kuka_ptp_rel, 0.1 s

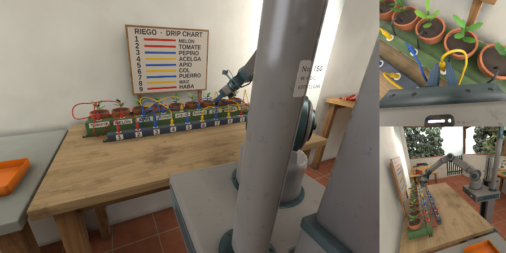R joints 45 52 28 78 31 40 -91, 723 -192 119, 54 45 -71, 64 -77 0, 13. Torso joints 507. Base. Camera -228 299 367, 88 -30 -36, -32 -95 1

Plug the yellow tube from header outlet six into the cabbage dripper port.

PTP_REL {A1 0.14, A2 0.45, A3 0.14, A4 0.18, A5 0.03, A6 -0.44, A7 -0.45}
GRIP(0.5)
